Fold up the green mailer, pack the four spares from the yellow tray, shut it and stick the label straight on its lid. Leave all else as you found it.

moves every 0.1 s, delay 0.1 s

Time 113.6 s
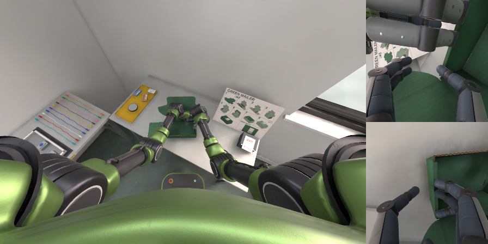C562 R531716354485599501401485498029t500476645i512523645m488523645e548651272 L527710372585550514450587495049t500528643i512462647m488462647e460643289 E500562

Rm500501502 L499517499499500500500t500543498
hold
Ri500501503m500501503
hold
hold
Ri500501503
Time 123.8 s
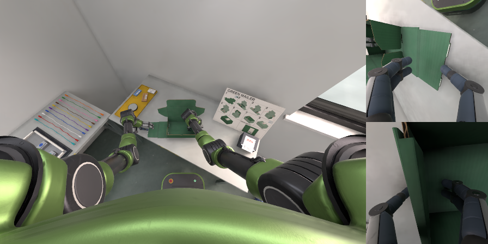C562 R524736358497600500400497498058t500461645i512537646m488536646e538644285 L430731356566575501425566499058t500537645i512462647m488462647e432647280 E500562

Ri500505502m500509502 L509484502500501497500
Ri500506503 L509476502500501495500
L510469501500500494500t500501501
Rm500510502 L516465500500500492500t500496500
Rm500510502 L525465499500500491500t500492500
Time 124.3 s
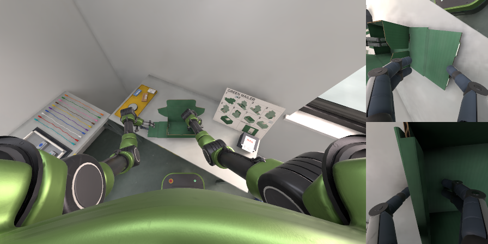C562 R524736357497600500400497498058t500461645i512537646m488536646e539644285 L433724357568573501427568499071t500550646i512462647m488462647e434647278 E500562

Ri500506502 L536469500500501490500t500488500
Ri500507502m500510502 L546475500500501489500t500484500
Ri500509502 L555485499500501488500t500480500
Ri500511502 L559495498499500487500t500479500
Ri500512502m500510501 L559508497499500486500t500487500
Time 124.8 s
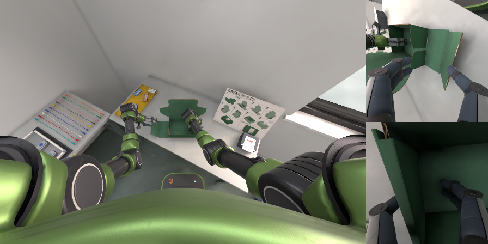C562 R524736358497600501400497498057t500461645i512534647m488538647e539644286 L443712358574567502433574500064t500543644i512462647m488462647e437649275 E500562

Ri500512501 L549512497499500488500t500499502
Ri500511501m500507501 L521498498500500494500t500505502
L491481498500500500500t500508502
Ri500510501m500505501 L461476499500500503500t500509501
Rm500504501 L444482499500500504500t500508501
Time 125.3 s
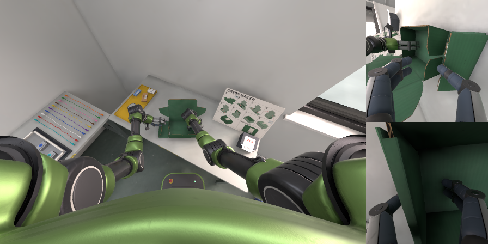C562 R524735358497600500400497498061t500461645i512537647m488541647e538644284 L457711357581559501441581500052t500531645i512462647m488462647e438650273 E500562

Ri500511501 L436496500t500505500
Rm500503500 L434508500
Ri500512501 L442526500
Rm500503501 L454539499
Rm500502501 L471535499
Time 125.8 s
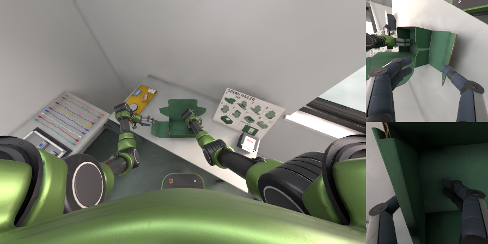C562 R524736358497600501400497498060t500461645i512536646m488540646e538644285 L434710357579561501439579500060t500539646i512462647m488462647e432648277 E500562

Ri500513501 L485523499
Rm500502501
Ri500514501
Rm500501501
Ri500514502 L501500499
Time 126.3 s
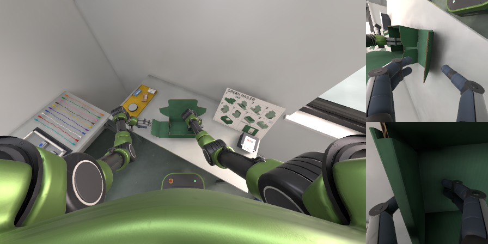C562 R524736358497600501400497498060t500461645i512537646m488540646e539644284 L427719356579561501439579500060t500539646i512462647m488462647e428645281 E500562

L504502500
Rm500500502 L518512501
L535523503
L550527503499500499500
Rm500500501 L556521502500500498500
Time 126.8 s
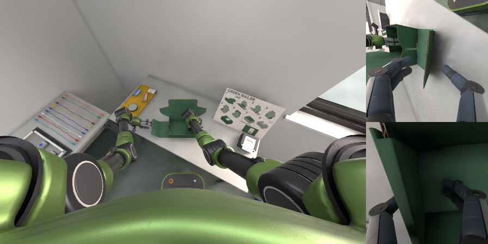C562 R524736358497600501400497498061t500461645i512538647m488539647e539644285 L433723357579561501439579500060t500539646i512462647m488462647e429645281 E500562

L549499501500500496500
L540477500500500495500
Rm500499501 L535458501500500494500
L538450500500500493500
L545451500500500492500
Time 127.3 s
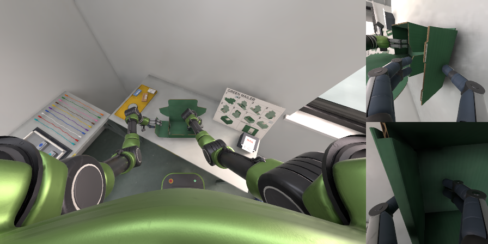C562 R524736358497600500400497498061t500461645i512539647m488539647e539644284 L450719358582557501443582499061t500540646i512462647m488462647e435647278 E500562

Rm500499501 L547454500500500491500
Ri500512501 L526454499500500492500
Rm500498501 L497455500500501493500
L467466500
L448482500500500499500
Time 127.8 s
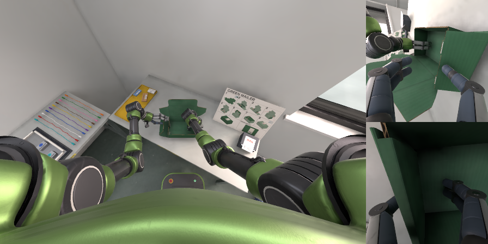C562 R523736358497600500400497498061t500461645i512539647m488539647e538644285 L460700358587550501450587500060t500539646i512462647m488462647e439650273 E500562

L439501500500500502500
L437515500500500504500
Rm500497500 L437523500500500505500
Ri500511501 L441526499500500505500
L457519499
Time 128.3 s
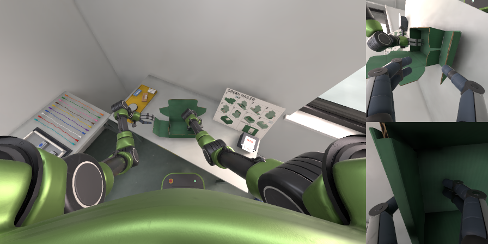C562 R524736358497600501400497498061t500461645i512539647m488539647e539644285 L437702358585552501448585500060t500539646i512462647m488462647e432647277 E500562

Ri500511502m500497501 L475511499500500503500
hold
Ri500511502m500497501
Rm500497501
hold
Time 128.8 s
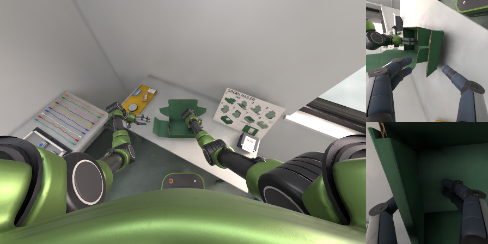C562 R524736358497600500400497498060t500461645i512538647m488539647e539644285 L428706357584554501446584500060t500539646i512462647m488462647e428645280 E500562

L501504499
L503521491500501502500
L506540484499501504500
L509558483
Rm500496500 L514564489500500502500
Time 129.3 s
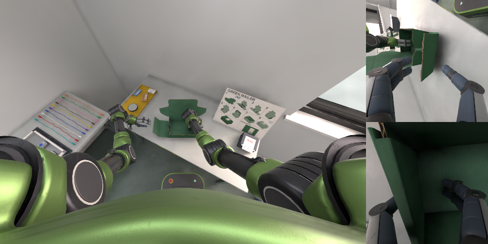C562 R524736358497600500400497498060t500461645i512538647m488538647e539644285 L429713355583556500444583500060t500539646i512462647m488462647e428646279 E500562

L527551494500500500500
L542531498500500498500
L553513499500499497500
L556504499500499495500
L552500499500499495500
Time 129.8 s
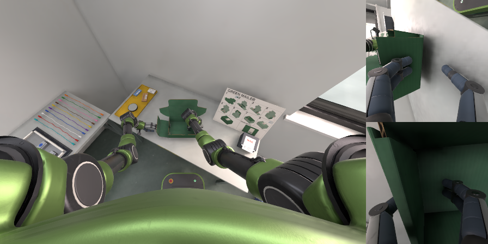C562 R524736358497600500400497498060t500461645i512538647m488538647e539644285 L442728353584555500445584499060t500539646i512462647m488462647e431646280 E500562

L547496499500500494500
L540487500500500495500
L536477500
L538474500500500504500
L543476499500500512500
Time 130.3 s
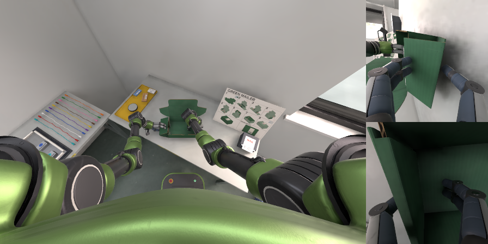C562 R524736358497600500400497498060t500461645i512538647m488538647e539644285 L459724353587549500451587499060t500539646i512462647m488462647e437648276 E500562

L545482499500500519500
L543489499501500522500
L531494500501500517500
hold
L508499500500500504500
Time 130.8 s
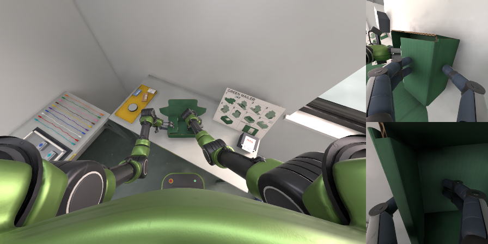C562 R523736358497600500400497498060t500461645i512538647m488539647e538644285 L473719353573568500432573500062t500541646i512462647m488461647e444651268 E500562

L503500500t500498500
Lt500494499i500503499m500503499
Lt500492499i500504499m500504499
Ri500511501m500496501 L503500500500500500500
L503500500500500505500
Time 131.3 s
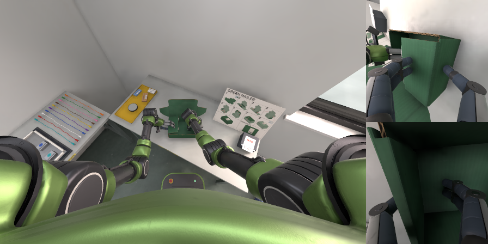C562 R524736358497600500400497498060t500461645i512538647m488538647e539644285 L474719353571570500430571500061t500542645i512464646m488463646e445651268 E500562

L503499499500501511500
L504500499500501517500
L505500499500501520500
L505501500500500521500t500493499i500503500m500503500
L504502500500500520500m500503500
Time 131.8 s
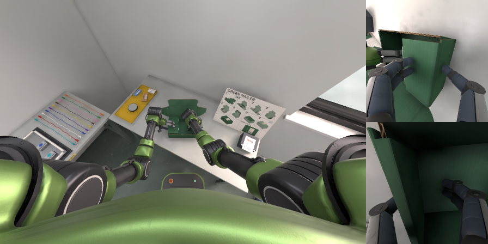C562 R524736358497600501400497498060t500461645i512538646m488538647e539644285 L474719353558581500419558500057t500539645i512465646m488465646e447651268 E500562

L502503501500500518500i500503500m500503500
L501504501500500515500t500494500i500503500m500503500
L500505500500500513500t500494500i500503500m500503500
Rm500495500 L500505500500500511500i500503500m500504500
L500504500500500508500t500496500i500504500m500504500
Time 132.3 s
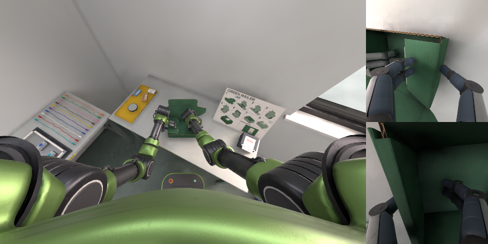C562 R523736358497600501400497498060t500461645i512538646m488538647e538644285 L474721353539592500408539500049t500534645i512468646m488468646e450651269 E500562

Lt500496500i500505500m500505500
Lt500496500m500505500
Lt500496500i500504500
Lt500496500i500504500m500504500
Ri500511502 Lt500495500m500504500
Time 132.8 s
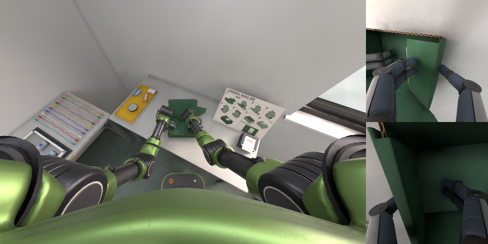C562 R523736358497600500400497498060t500461645i512538646m488538646e538644285 L474721353534594500406534500043t500531645i512471646m488471646e451651270 E500562

Lm500504499
L502504500500500504500m500504499
L503507500500500509500
Rm500494501 L503511500500500514500t500496499
R503507496i500511502 L503515500500500517500
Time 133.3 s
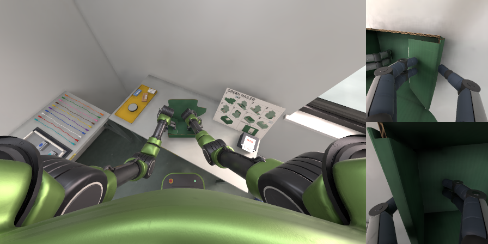C562 R524736358497600500400497498060t500461645i512538646m488538646e538644285 L474722353529596500404529500039t500530645i512473646m488474646e452650271 E500562

R508494498500501503500 L502517500500500517500m500501500
R515478500499502510500 L501518500500500515500t500495500i500503500m500502500
R518460500500502516500 L499517499500500514500i500504500m500503500
R518445501500501521500i500496499m500502499 L498515498500500513500t500494499i500505499m500504499
R517440498501500522500i500491498m500504499 L496513497500501511500t500493498i500505499m500506499
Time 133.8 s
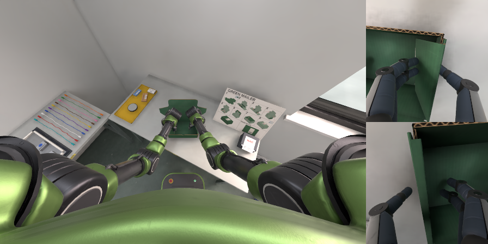C562 R527729357486599500401486500062t500461645i512548648m488533647e543647279 L474728352509600500400508499033t500526645i512476646m488476645e456648273 E500562

R515440498500500523500i500491498m500505499 L493511498t500493498i500506499m500507499
R511455498500500517500i500494499 L492508498500500502500t500494499i500506499
R506473499m500502500 L491506499500500497500t500494499i500506499m500507499
L492504499500500492500t500494499i500507499m500507499
L493503499500500489500t500493499i500507499m500508499
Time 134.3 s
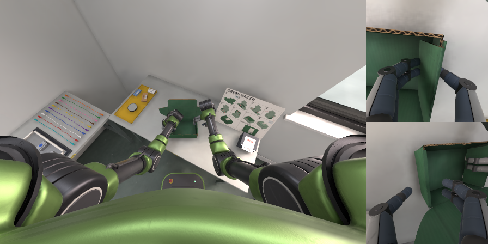C562 R531711357463593500407463500060t500461645i512538646m488538646e549650272 L471731352503600500400503500023t500520643i512480645m488481645e457647276 E500562

L495501498500500488500t500493498i500508498m500509498
L497500498500500487500t500492498i500509498m500510497
L498499498500500488500t500491497i500510497m500511496
R500499499 L498499499500500489500i500511497m500512496
L499499499500500492500t500490497i500511496m500513496
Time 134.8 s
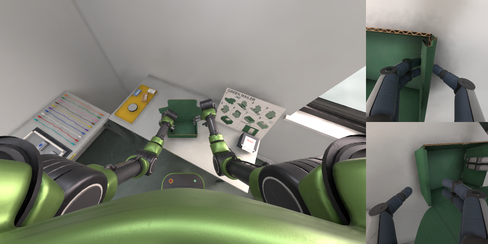C562 R531711357463593500407463500060t500461645i512538647m488538646e550650272 L471732352518598500402518500018t500518643i512482646m488482645e454649273 E500562

Lt500489497i500512496
Lt500488497i500512496m500514495
Lt500488496i500513495m500514494
Lt500487496i500514495m500516494
Lt500486495i500515494m500516493
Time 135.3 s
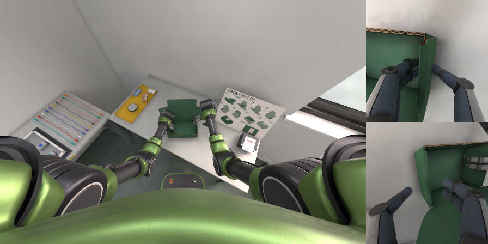C562 R531711357463593500407463500060t500461645i512538647m488538646e550650272 L471731352523597500403523500016t500517643i512483646m488484645e452650272 E500562

hold
Lt500485494i500516494m500517493
hold
Lt500484494i500517494m500518492
Lt500484494i500517493m500518492
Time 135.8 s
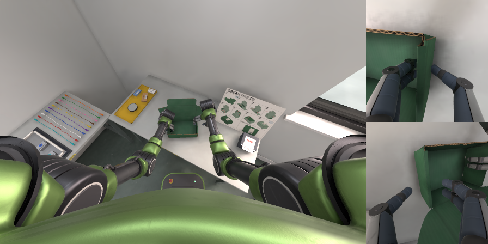C562 R531711357463593500407463500060t500461645i512538647m488538646e550650272 L471731352523597500403523500011t500514643i512486646m488486645e452650272 E500562

Lt500483494i500517493m500519492
hold
L499499499
Lt500486494i500517492m500519490
R499499499
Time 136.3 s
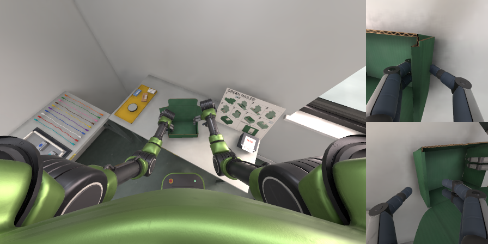C562 R531711357463593500407463500060t500461645i512538647m488538646e550650272 L471731352523597500403523500008t500512643i512487646m488487646e452650272 E500562

hold
hold
R502490489501501505500
R504482480501502510500 L500499500500501499500
R503481475501507511500 L500499508500506499500
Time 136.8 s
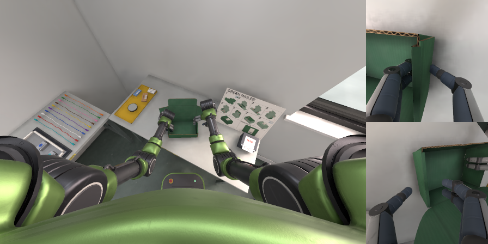C562 R531709356461592500408461500060t500461645i512538647m488538646e550650271 L470731352523597499403523500007t500512643i512487646m488488645e452650271 E500562

R499485478501513509500 L501498518500511499500
R495490481501517506500 L501499526500516500500
R493493484501519504500 L501499531501518500500
R492494485501520504500 L500499531500519500500
R492494485500520504500 L500499531501519500500t500487495i500517492m500519490
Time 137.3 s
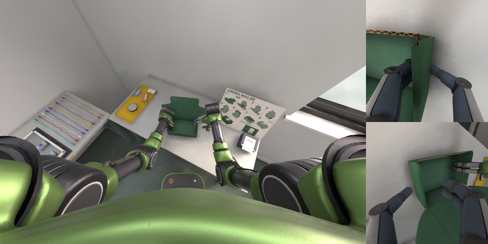C562 R530704349453587510414452516060t500461645i512538647m488538646e553653261 L471732360523597495404524516007t500512642i512487646m488488645e454647279 E500562

R492494485500520504500 L500498531501519499500
R493494486501519504500 L501498529501518499500
R495495489501514503500 L500498521500514499500
R497497493 L500499512500508500500
L500499504
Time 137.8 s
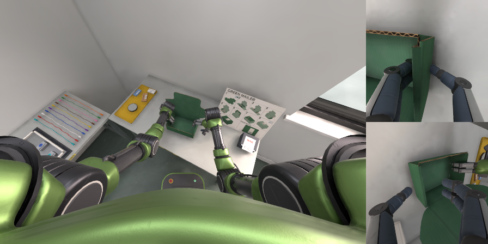C562 R528702344452585523423447536060t500461645i512538647m488538646e554654253 L471731371522597490411524538007t500512643i512487646m488488645e456641291 E500562

hold
hold
hold
R483498513504502504500 L500501499t500490497i500515493m500518490
R466497527509503509500 L500504499t500493498i500513494m500516491
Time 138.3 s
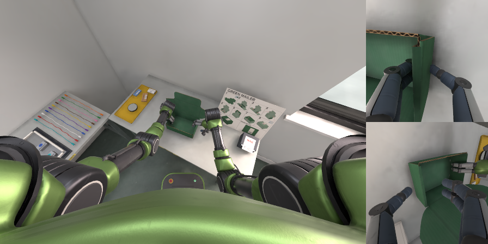C562 R527702344452585524424447537060t500461645i512538647m488538646e554654252 L471731371521597490411524539007t500512643i512487646m488488645e456640292 E500562

R452496540512504513500 L500505499t500495499i500511495m500514492
R446497545512504515500 L499506499t500496499i500509496m500512494
R446497548510504517500 Li500508496m500511494
R447497551508503518500 L499505499t500497499i500507497m500510495
R448497553506501519500 Lm500509496
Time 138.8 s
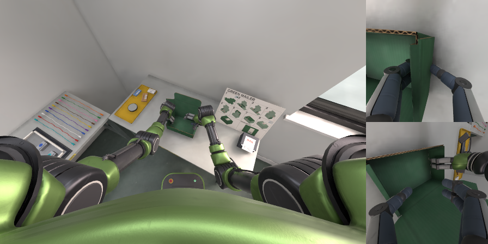C562 R509701360440571537436430532060t500461645i512538647m488538646e551653260 L471733372522597490411524539008t500513643i512488645m488489644e456639294 E500562

R449498554504500519500 Lt500497500i500506498m500508497
R448501552504500516500 Lt500497500
R446505549505500513500 Lm500507498
R444510545506501508500 Lt500497499i500505498
R445512539507501505500
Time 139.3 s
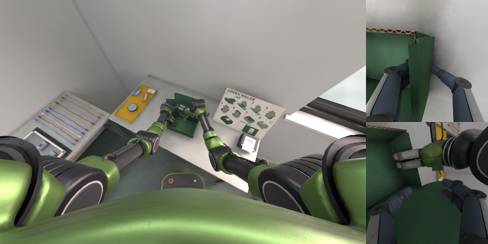C562 R488701380426554541453416527060t500461645i512538647m488538646e545648277 L471733372522597490411524539008t500514644i512488645m488489644e456639294 E500562

R458509527
hold
hold
hold
hold
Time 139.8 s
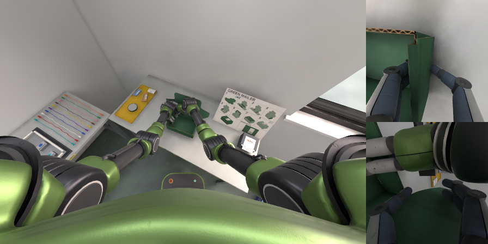C562 R476704388425550544456413523060t500461645i512538647m488538646e539642289 L471733372522597490411524539008t500514644i512488645m488489644e457639293 E500562

hold
R498500500
R497501501
R497506501
R499512500
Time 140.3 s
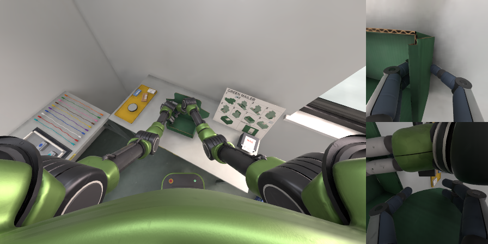C562 R475704389425550544456413523060t500461645i512538647m488538646e538641289 L471733372522597490411524539008t500514644i512488644m488489644e456639294 E500562

R501517499
R502520498
R503521498
R504523497t500494501
Rt500488502 Lt500495499i500503500
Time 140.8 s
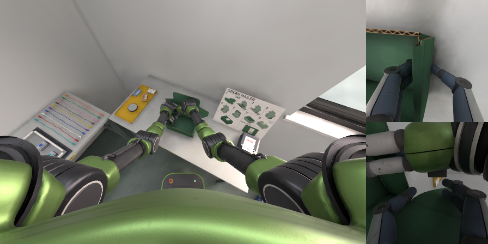C562 R475710389425549544456413523048t500473643i512538647m488538646e538640292 L471733372522597490411524539007t500514644i512490644m488491643e456639294 E500562

R503515498t500481503
Rt500475504
Rt500470504 Lt500494498i500503499m500505498
Rt500466503 L500501498
Rt500463503 Li500504499
